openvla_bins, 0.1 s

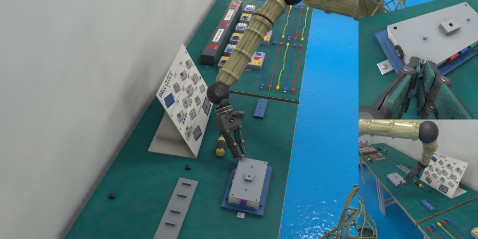R 218 120 1635, 32 94 -7, -88 27 -39, 8. Base. Camera 1105, 0 -81 -58

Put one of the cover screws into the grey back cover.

128 128 128 128 128 128 0 128 128 128
